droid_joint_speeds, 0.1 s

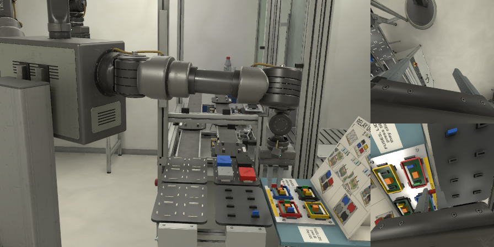R joints 88 73 -104 96 -74 -2 83, 422 -547 80, -1 1 -100, -49 87 1, 18. L joints -19 142 49 126 -67 47 168, 374 293 437, 0 0 -100, 0 100 0, 110. Torso joints 935. Base. Camera -732 -928 598, 82 51 -26, 54 -84 2

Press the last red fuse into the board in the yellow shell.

[-0.01, -0.16, 0.00, -1.08, -0.01, 0.30, -0.87, 1.00, 0.03, -0.02, 0.00, 0.01, -0.01, 0.01, -0.01, 0.00, -0.003, 0.000, 0.000, 0.00]
